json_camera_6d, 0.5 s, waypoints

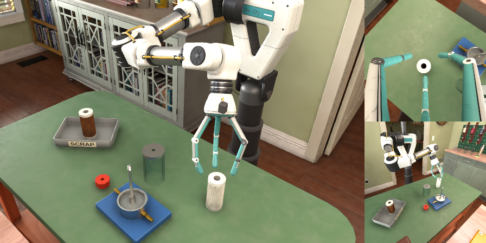R 92 127 876, -5 99 11, -85 -10 52, 83, tips 0 -48 199, 42 24 200, -42 24 199. Camera 744, 2 -83 -56
{"arm": {"position": [0.092, 0.127, 0.876], "rotation": [-0.529, 0.064, -0.846, -0.848, -0.096, 0.522], "gripper": 0.083, "thumb": [0.000, -0.048, 0.199], "index": [0.042, 0.024, 0.200], "middle": [-0.042, 0.024, 0.199]}}

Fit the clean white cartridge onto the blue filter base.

{"arm": {"position": [0.096, 0.141, 0.892], "rotation": [-0.530, 0.064, -0.846, -0.847, -0.094, 0.523], "gripper": 0.073, "thumb": [0.000, -0.043, 0.199], "index": [0.037, 0.022, 0.200], "middle": [-0.038, 0.021, 0.199]}}
